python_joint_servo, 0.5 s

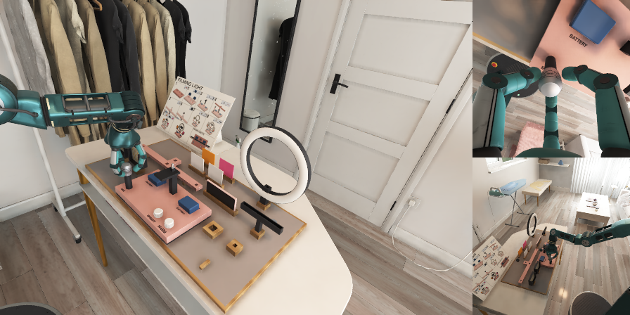R joints -25 38 49 39 -96 79, 489 267 122, 0 0 -100, 61 -79 0, 34, tips 0 -25 152, 22 13 152, -22 13 152. Torso joints 811. Base. Camera 672 -444 595, 21 84 -51, 98 -18 11
arm.servo_j([-0.437, 0.667, 0.864, 0.683, -1.681, 1.371])
arm.gripper.move(0.034)
arm.move_thumb(0.000, -0.025, 0.152)
arm.move_index(0.022, 0.013, 0.152)
arm.move_middle(-0.022, 0.013, 0.152)
torso.move(0.811)
base.move(0.000, 0.000, 0.000)

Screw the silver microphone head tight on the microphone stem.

arm.servo_j([-0.438, 0.544, 1.090, 0.683, -1.489, 1.772])
arm.gripper.move(0.012)
arm.move_thumb(0.000, -0.013, 0.147)
arm.move_index(0.008, 0.004, 0.146)
arm.move_middle(-0.006, 0.004, 0.146)
